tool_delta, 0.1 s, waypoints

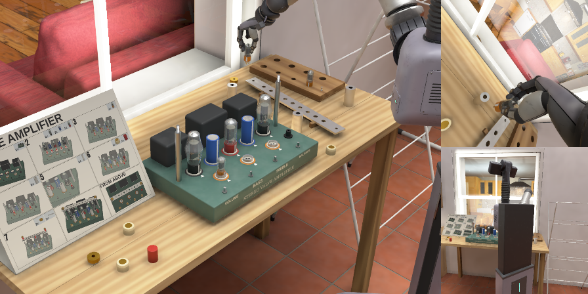R 100 884 1950, 0 100 0, -78 0 62, 14, tips 13 22 104, 20 49 105, 5 50 105, -8 37 47. Base. Camera 1080, 1 54 84, 100 -2 0

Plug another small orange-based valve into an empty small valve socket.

R588446455500500460486t501511498i499495498m500496498r500500500 B500500500
